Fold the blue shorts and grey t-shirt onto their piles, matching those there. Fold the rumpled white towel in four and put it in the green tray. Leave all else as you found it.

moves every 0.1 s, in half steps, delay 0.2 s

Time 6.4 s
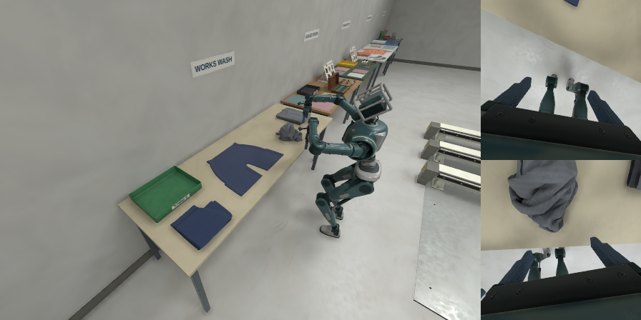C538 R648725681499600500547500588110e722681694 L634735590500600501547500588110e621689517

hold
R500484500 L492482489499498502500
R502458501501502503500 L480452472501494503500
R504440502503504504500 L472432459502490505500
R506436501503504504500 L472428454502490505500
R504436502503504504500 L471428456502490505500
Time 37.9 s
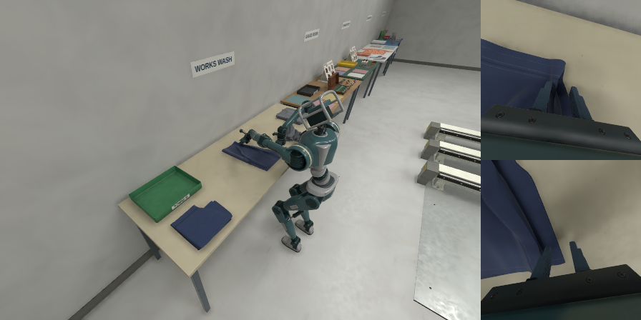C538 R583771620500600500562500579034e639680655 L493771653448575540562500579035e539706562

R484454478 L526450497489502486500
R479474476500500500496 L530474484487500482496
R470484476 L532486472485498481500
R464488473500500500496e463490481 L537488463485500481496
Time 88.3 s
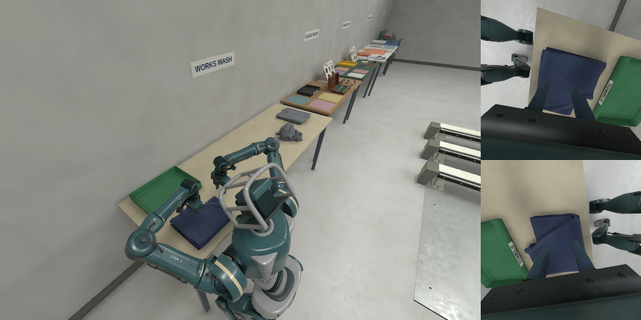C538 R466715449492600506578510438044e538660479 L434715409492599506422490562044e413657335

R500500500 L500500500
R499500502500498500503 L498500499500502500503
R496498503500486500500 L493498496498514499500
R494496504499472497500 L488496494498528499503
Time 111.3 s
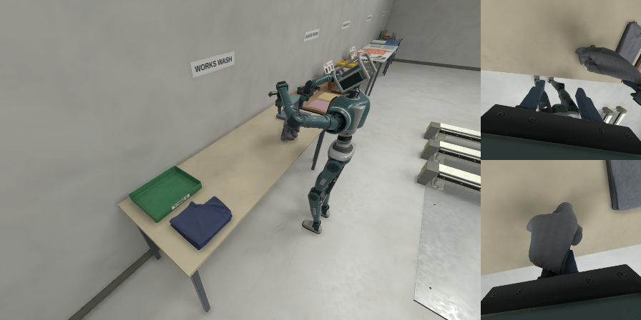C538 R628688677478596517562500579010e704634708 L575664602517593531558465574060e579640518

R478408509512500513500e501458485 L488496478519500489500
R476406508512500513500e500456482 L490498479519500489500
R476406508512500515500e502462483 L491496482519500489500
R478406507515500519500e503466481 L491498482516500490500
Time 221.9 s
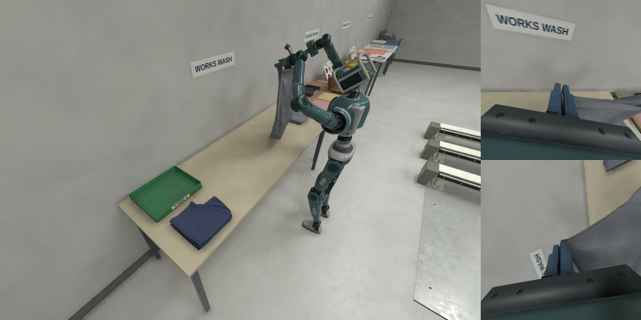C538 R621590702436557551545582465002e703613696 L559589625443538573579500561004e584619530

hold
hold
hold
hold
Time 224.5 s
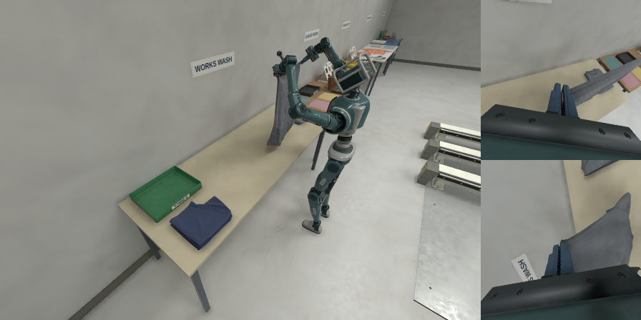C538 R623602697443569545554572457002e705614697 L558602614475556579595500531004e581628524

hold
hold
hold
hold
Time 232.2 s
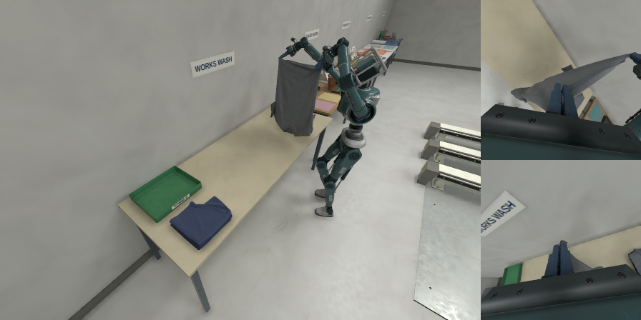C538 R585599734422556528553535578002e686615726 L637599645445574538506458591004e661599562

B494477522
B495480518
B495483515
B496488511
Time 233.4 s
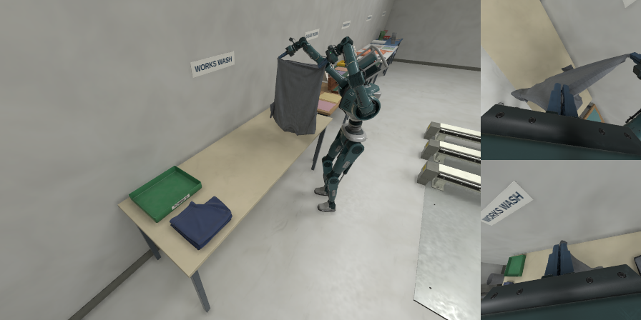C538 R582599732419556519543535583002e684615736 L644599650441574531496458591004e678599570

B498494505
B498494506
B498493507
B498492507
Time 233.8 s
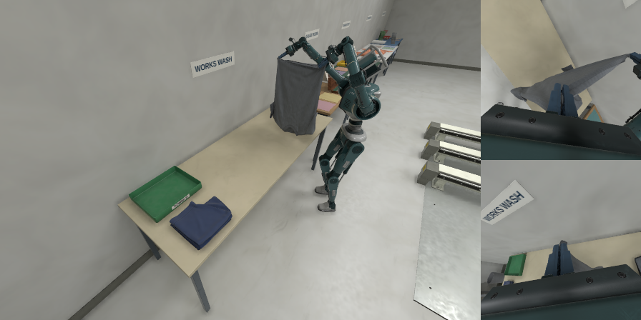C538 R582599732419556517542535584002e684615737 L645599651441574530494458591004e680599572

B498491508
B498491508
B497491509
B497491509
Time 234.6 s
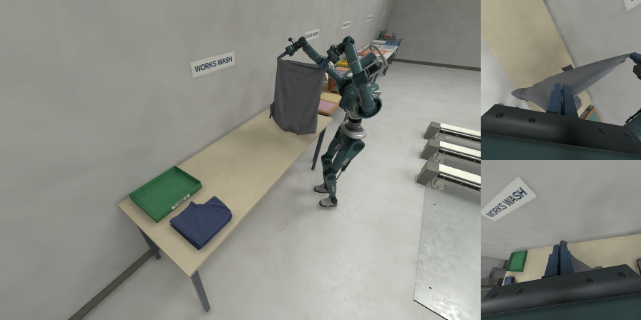C538 R581599731418556514538535586002e682615741 L648599653439574528490458590004e686599575

B497490510
B497489510
B497489510
B497490510
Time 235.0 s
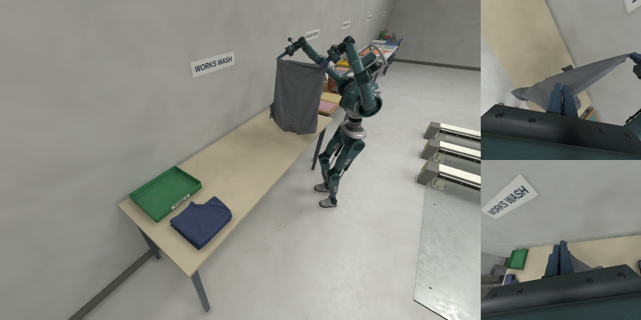C538 R580599730418556511535535587002e681615744 L650599654438574526487458590004e691599579

B497490509
B498490509
B498491508
B498492508
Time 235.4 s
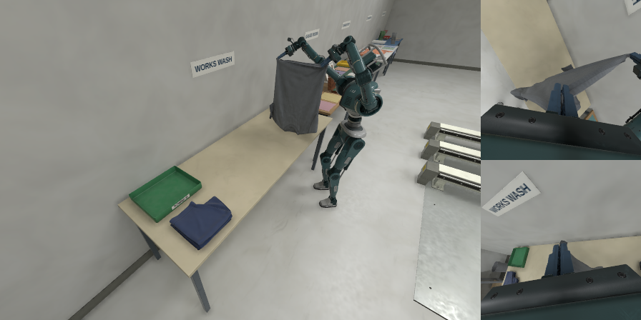C538 R580599730418556509533535588002e680615746 L651599656438574524485458590004e694599581

B498492507
B498493507
B498493506
B498494506
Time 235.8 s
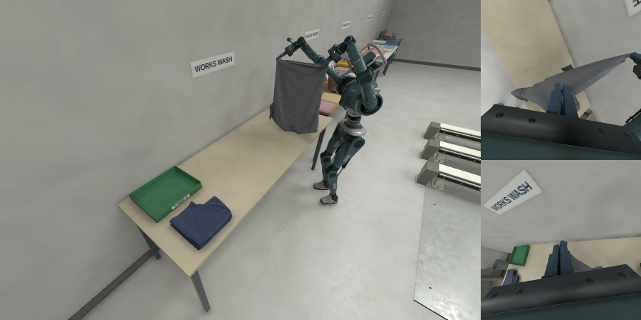C538 R579599730417556507531535588002e679615748 L652599657437574523483458589004e697599583

B498495505
B499496504
B499497503
hold
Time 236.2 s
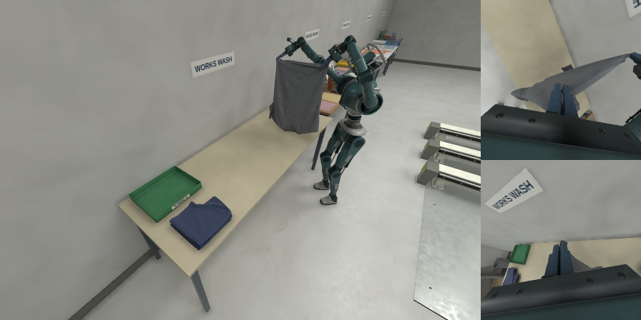C538 R579599729417556505530535589002e679615749 L653599658437574521481458589004e699599585

B500499501
hold
hold
hold
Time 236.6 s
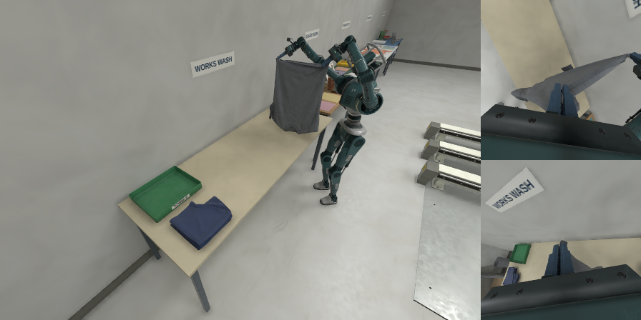C538 R579599729417556505529535589002e678615749 L654599658437574521481458589004e700599585

hold
hold
L500500500
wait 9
L500500500
hold
hold
hold
hold
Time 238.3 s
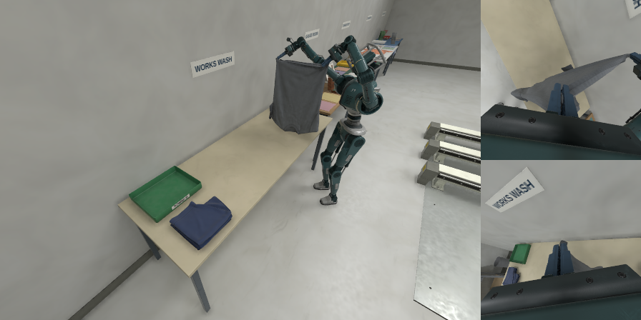C538 R579599729417556505529535589002e678615749 L653599659437574521481458589004e699599585

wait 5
R492518489501496503500 L499518502500496500500
R485536477501490503500 L498536504500492500500
R479546471503488504500 L496544504500490500500
R479544471503490504500 L494542504500490500500
R480542469502492505500 L496540500500492500500
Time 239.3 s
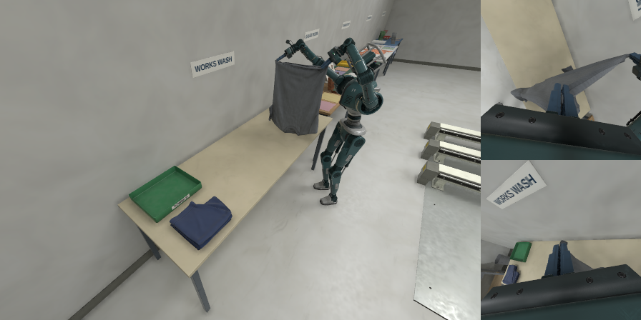C538 R576605725416554501524535591002e677619752 L653605659435574518477458588004e698601584

R479540471500494504500 L496540498
R479540471501496503500 L493540496499498497500
R479540471501498503500 L488540492
R478540469503498504500 L485540486
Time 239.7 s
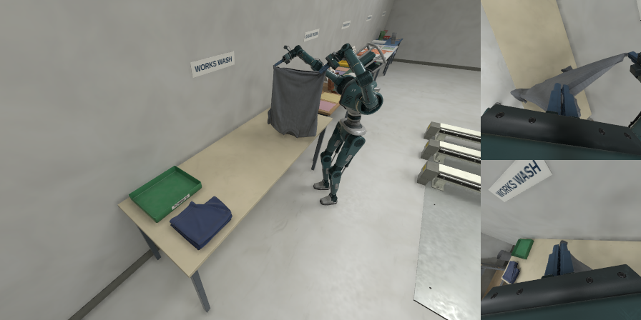C538 R572613720415552498519534592002e675622753 L652613659435574516474458587004e697602583

R477540470 L483540480
R478538469501498503500 L480538474501500498500
R477536470501498503500 L477536470499500497500
R475536469503498504500 L474536467499500497500
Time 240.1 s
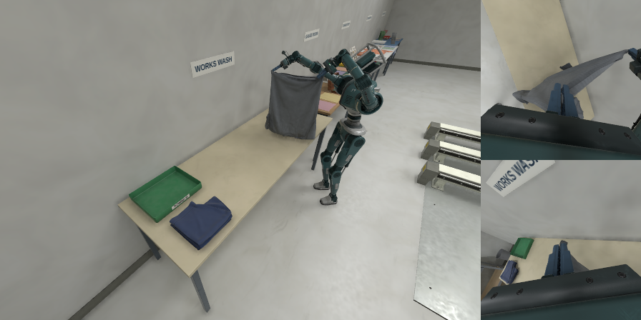C538 R567622713414551498517534593002e672626750 L648621656435575515473459587004e695606579

R475536469 L472536461e502526465
R475536469502500505500 L469536455e506528462
R474536467 L468536452499500497500
R474534467501498503500 L465536449
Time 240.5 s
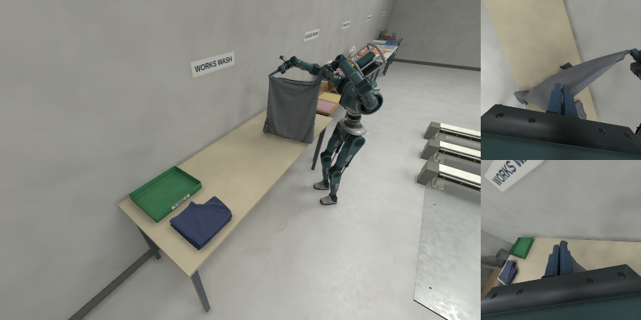C538 R561630706413549498516533593002e669631745 L642630647437576515472459587004e695614571

R475532469501498503500 L466532452
R486520479 L479520467
R495506493
hold
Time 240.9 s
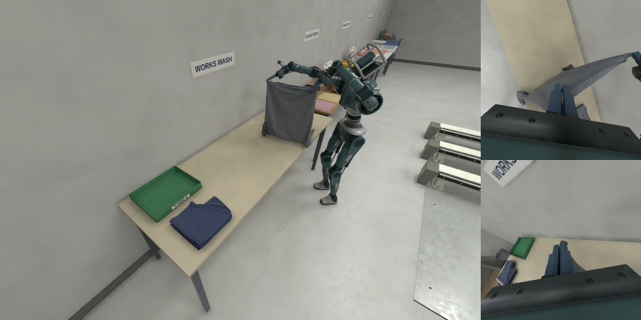C538 R557636700412547497514532594002e667633739 L635636638437577515471460587004e695619565

L501498503
hold
hold
hold
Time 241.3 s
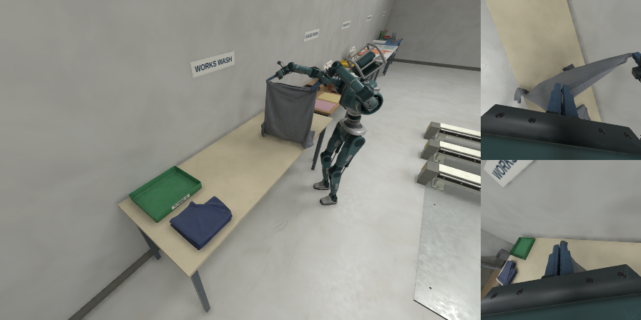C538 R556637700412547497514533593002e666634738 L635636638437577515472460587004e695620564

L500498500
hold
L501500498
hold
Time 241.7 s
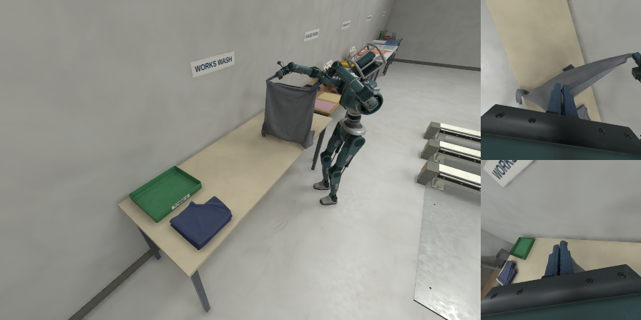C538 R556637700412547497514532593002e666634738 L635636638437577515471460587004e695620564

hold
hold
hold
hold
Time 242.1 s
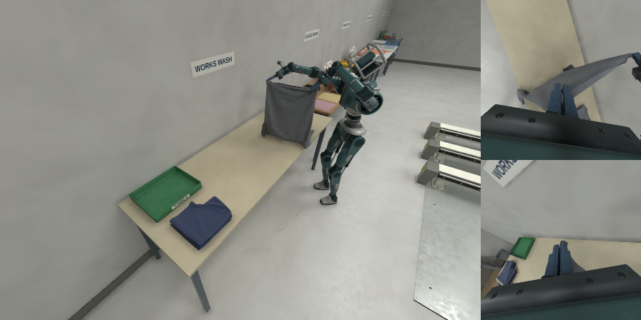C538 R556637700412547497514532593002e666634738 L635636638437577515472460587004e695620564

hold
hold
hold
hold
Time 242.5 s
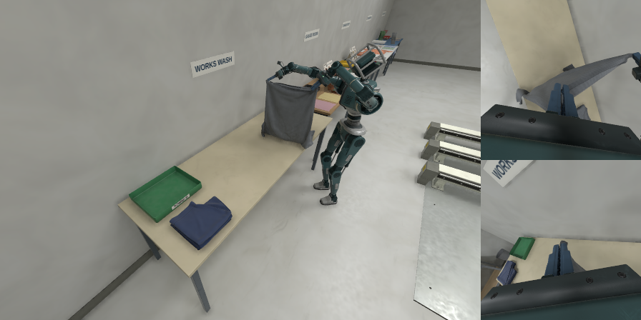C538 R556637700412547497514532593002e666634738 L635636638437577515472460587004e695620564

hold
hold
hold
hold
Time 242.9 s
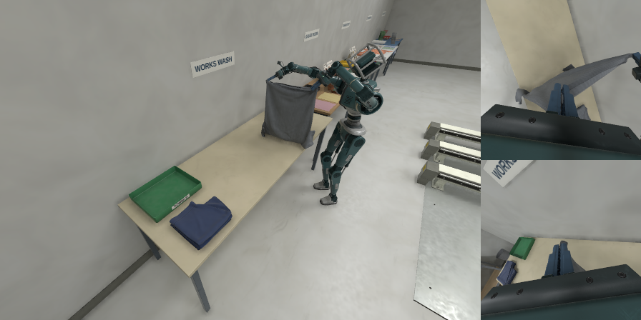C538 R556637700412547497514532593002e666634738 L635636638437577515471460587004e695620564

hold
hold
hold
hold
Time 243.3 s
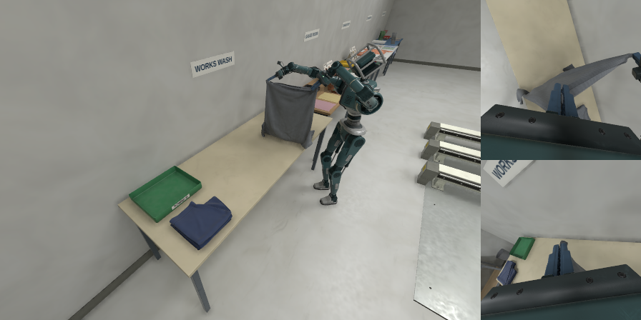C538 R556637700412547497514532593002e666634738 L635636638437577515472460587004e695620564

hold
hold
hold
hold
hold
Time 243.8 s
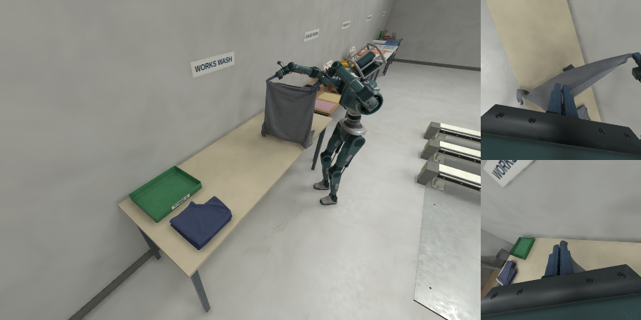C538 R556637700412547497514532593002e666634738 L635636638437577515472460587004e695620564

hold
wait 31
R502500501
R504500502 L503500504 B501501500
R504500504 L506500505 B502503499
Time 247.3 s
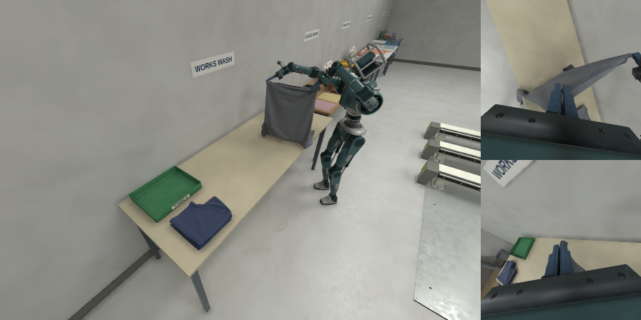C538 R556637700412547497514533593002e666634738 L635636638437577515472460587004e695620564

R504500506 L506500505 B503504499
R505500507 L508498506 B504505499
R510500507 L510498512 B505506499
R512500511 L512500513 B506507499
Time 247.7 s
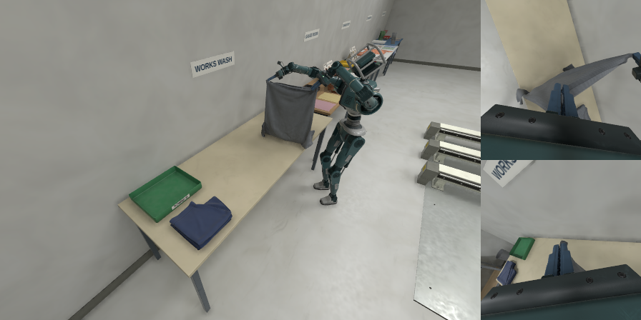C538 R557637700412547497515532593002e666634739 L635637638437577515472460587004e694620564

R512500513 L513500513 B507508499
R512500513 L515500514 B508509498
R513500513 L516500517 B508509498
R516500517 L518500518500498500500 B508510498
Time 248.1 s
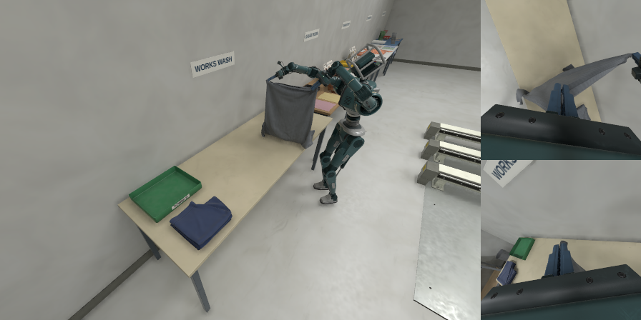C538 R557637700412547498515533593002e665634741 L635636638437576515472460587004e691619562

R518500518500498500500 L520498519 B509511498
R518500518 L521500520 B510512498
R518500518 L521500520 B511512498
R518500518 L520500522 B511512498
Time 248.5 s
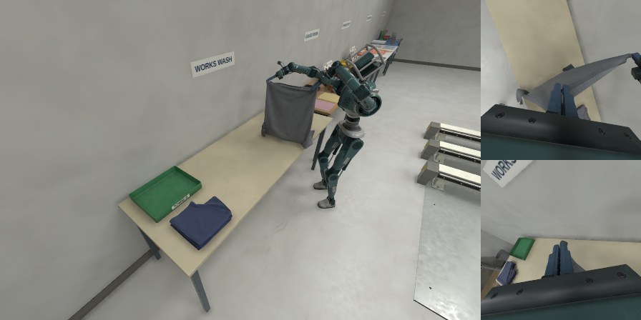C538 R557637700412547498515533593002e664634743 L635636638437576515472460587004e687617560

R519498521 L522498522 B511513497
R520500522500498500500 L522500522501498498500 B510513497
R521500520 L522500522e503482517 B511513498
R521500520 L524500523 B511513498
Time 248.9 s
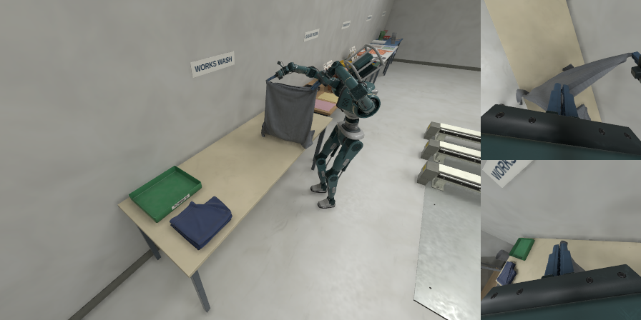C538 R556637700412547498515533593002e662634744 L635636638437576515472460587004e681615558

R519498521 L522498522 B511513498
R520500519 L520500522 B511513497
R520500519500498500500 L520500522 B511513497
R517500520 L521500520500498500500 B510512498
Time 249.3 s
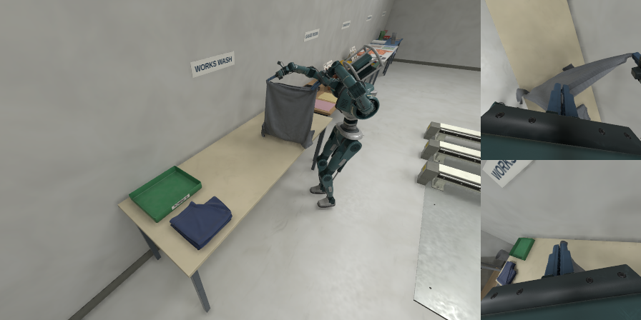C538 R557636700412547498515533593002e661635746 L635636638438577515472460587004e675611556

R518500518 L521500520 B510511498
R519500516 L520498519 B509511498
R516500517 L518500518 B509510498
R513500513 L516500517 B508510498
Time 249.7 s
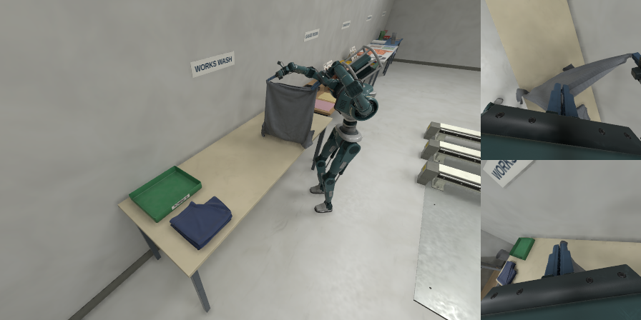C538 R557636700412547498515532593002e660635746 L635636637438577515472460587004e671609556

R513500513 L515500514 B507509498
R512500513500498500500 L515498514 B506508499
R511500510 L514498512 B506506499
R509500509 L511500510 B505506499
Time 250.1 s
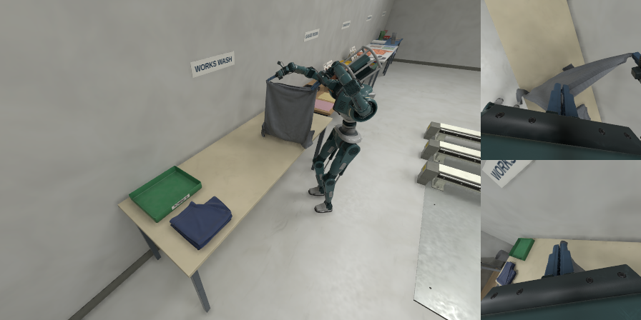C538 R557637700412547498515532593002e660636746 L635637637438577515472460587004e667607555

R507500508 L507500508 B504505499
R506500505 L506500505500498500500 B503504499
L504498504
B501501500
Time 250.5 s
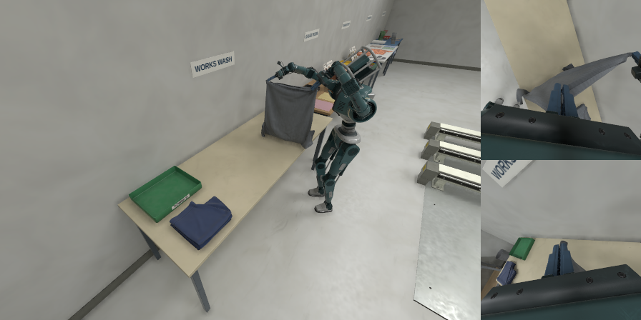C538 R557637700412547498515532593002e660636746 L635636637438577516472460587004e664606555

R501500503
hold
L501500498
hold
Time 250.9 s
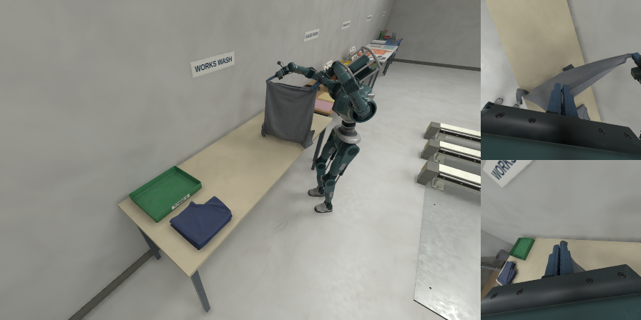C538 R557637700412547498515532593002e660636746 L635636637438577515472460587004e664605555

hold
hold
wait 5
R490518488 L490518488499500497500
R481534475499500497500 L482534478498500495500
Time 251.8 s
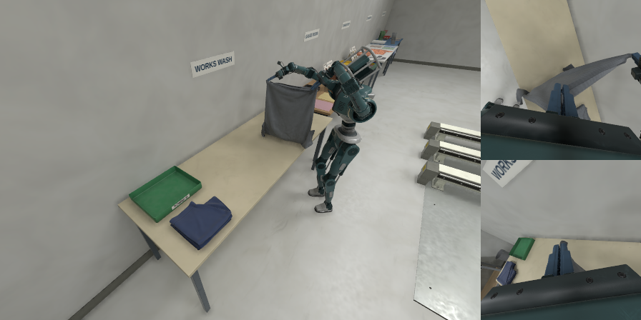C538 R557637700412547498515532593002e660636746 L635636637438577515472460587004e664605555

R474544467 L477544470499500493500
R475542469499500497500 L477542470499500493500
R479542471497502496500 L479542471498500495500
R479540471 L479542471498500495500
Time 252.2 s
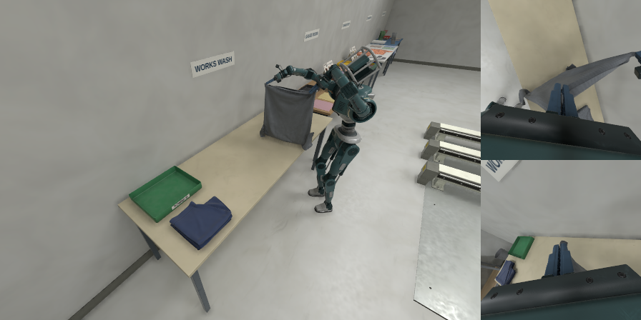C538 R553644695412548498515532593002e657638743 L631643633441579515470462587004e662609551

R477542470499500497500 L477542470499500493500
R475542469499500497500 L477542470499498493500
R477542470 L479542471496498494500
R477542470498500499500 L479542471496500494500
